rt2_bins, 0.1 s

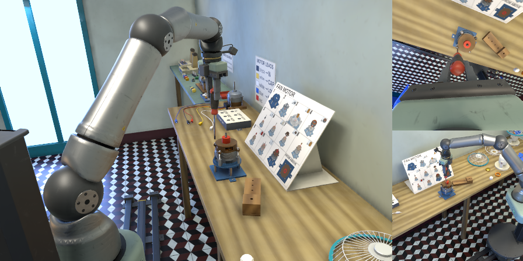R 627 -176 296, 0 0 -100, -67 -75 0, 31. Base. Camera -439 -409 610, 89 25 -38, 25 -97 -7

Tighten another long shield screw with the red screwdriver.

0 128 128 127 128 128 129 205 128 128 128
